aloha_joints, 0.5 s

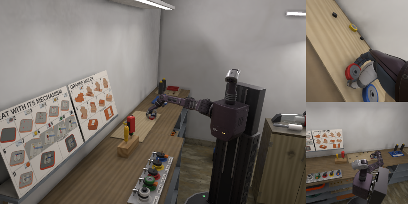R joints 117 127 -100 55 94 -61 -42, 73 -727 25, 0 0 -100, 82 -57 0, 46, tips 12 8 105, 20 66 105, 5 67 106, -8 34 56, -18 33 50. Torso joints 558. Base. Camera 1326 761 817, -61 -72 -32, -77 64 4
[2.033, 2.220, -1.742, 0.966, 1.646, -1.068, -0.734, 0.57, 0.012, 0.008, 0.105, 0.020, 0.066, 0.105, 0.005, 0.067, 0.106, -0.008, 0.034, 0.056, -0.018, 0.033, 0.050, 0.558, 0.000, 0.000, 0.000]

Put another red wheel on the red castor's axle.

[2.017, 2.221, -1.724, 0.981, 1.645, -1.076, -0.719, 0.34, 0.014, 0.035, 0.100, 0.019, 0.054, 0.104, 0.005, 0.054, 0.102, -0.008, 0.034, 0.052, -0.017, 0.034, 0.047, 0.558, 0.000, 0.000, 0.000]
